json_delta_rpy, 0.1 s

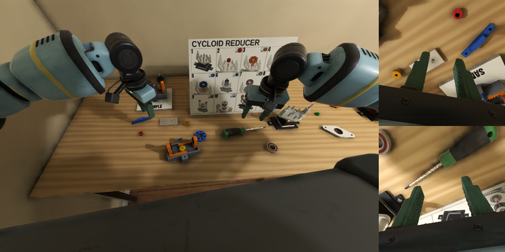R 460 -302 90, 0 0 -100, 35 94 0, 56. L 530 92 109, -1 0 -100, 79 62 -1, 36. Base. Camera 196 -11 467, 56 -9 -82, -16 -99 0

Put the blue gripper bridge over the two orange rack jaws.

{"left": {"position": {"x": 11.5, "y": 14.0, "z": -13.3}, "rotation": {"roll": 0.2, "pitch": 0.1, "yaw": -5.6}}}
